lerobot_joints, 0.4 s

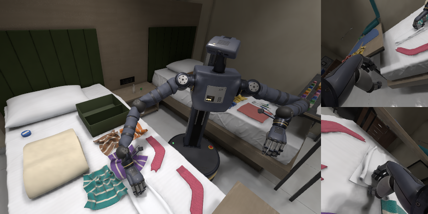R joints 39 57 -54 59 127 -44 -80, 583 -410 597, 17 17 -97, 69 68 24, 28, tips 15 23 124, 21 67 125, 4 65 125, -13 66 121, -28 68 109. L joints 38 78 -35 138 61 -52 32, 447 219 853, 23 -13 -97, -84 48 -26, 43, tips 15 -18 124, 21 -75 126, 4 -76 125, -13 -76 122, -27 -78 110. Torso joints 520. Base. Camera 1015 -323 1437, -83 -3 -56, -8 99 7
{"right_j1.pos": 38.9, "right_j2.pos": 56.5, "right_j3.pos": -53.9, "right_j4.pos": 59.1, "right_j5.pos": 126.7, "right_j6.pos": -44.4, "right_j7.pos": -79.8, "right_grip.pos": 29, "right_thumb_x.pos": 15.5, "right_thumb_y.pos": 22.9, "right_thumb_z.pos": 124.4, "right_index_x.pos": 20.8, "right_index_y.pos": 66.7, "right_index_z.pos": 125.2, "right_middle_x.pos": 4.1, "right_middle_y.pos": 65.2, "right_middle_z.pos": 125.2, "right_ring_x.pos": -12.6, "right_ring_y.pos": 66.1, "right_ring_z.pos": 121.3, "right_little_x.pos": -28.0, "right_little_y.pos": 68.5, "right_little_z.pos": 109.4, "left_j1.pos": 37.6, "left_j2.pos": 78.4, "left_j3.pos": -35.4, "left_j4.pos": 138.0, "left_j5.pos": 61.1, "left_j6.pos": -51.9, "left_j7.pos": 31.5, "left_grip.pos": 44, "left_thumb_x.pos": 15.2, "left_thumb_y.pos": -17.8, "left_thumb_z.pos": 124.4, "left_index_x.pos": 20.9, "left_index_y.pos": -75.4, "left_index_z.pos": 125.6, "left_middle_x.pos": 3.8, "left_middle_y.pos": -75.7, "left_middle_z.pos": 125.2, "left_ring_x.pos": -12.6, "left_ring_y.pos": -76.2, "left_ring_z.pos": 121.9, "left_little_x.pos": -27.5, "left_little_y.pos": -78.1, "left_little_z.pos": 109.6, "t1.pos": 519.9, "forward.pos": 0.0, "left.pos": 0.0, "turn_left.pos": 0.0}

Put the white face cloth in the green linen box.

{"right_j1.pos": 36.6, "right_j2.pos": 54.5, "right_j3.pos": -51.2, "right_j4.pos": 55.7, "right_j5.pos": 133.9, "right_j6.pos": -45.7, "right_j7.pos": -88.2, "right_grip.pos": 15, "right_thumb_x.pos": 15.4, "right_thumb_y.pos": 29.4, "right_thumb_z.pos": 124.3, "right_index_x.pos": 20.7, "right_index_y.pos": 60.3, "right_index_z.pos": 125.2, "right_middle_x.pos": 4.1, "right_middle_y.pos": 57.1, "right_middle_z.pos": 125.3, "right_ring_x.pos": -12.6, "right_ring_y.pos": 59.7, "right_ring_z.pos": 121.3, "right_little_x.pos": -27.0, "right_little_y.pos": 59.3, "right_little_z.pos": 109.4, "left_j1.pos": 37.7, "left_j2.pos": 78.2, "left_j3.pos": -35.4, "left_j4.pos": 137.9, "left_j5.pos": 61.2, "left_j6.pos": -52.2, "left_j7.pos": 31.4, "left_grip.pos": 44, "left_thumb_x.pos": 15.2, "left_thumb_y.pos": -17.9, "left_thumb_z.pos": 124.4, "left_index_x.pos": 20.9, "left_index_y.pos": -75.3, "left_index_z.pos": 125.6, "left_middle_x.pos": 3.8, "left_middle_y.pos": -75.6, "left_middle_z.pos": 125.2, "left_ring_x.pos": -12.6, "left_ring_y.pos": -76.3, "left_ring_z.pos": 121.9, "left_little_x.pos": -28.2, "left_little_y.pos": -77.4, "left_little_z.pos": 109.4, "t1.pos": 519.8, "forward.pos": 0.0, "left.pos": 0.0, "turn_left.pos": 0.0}
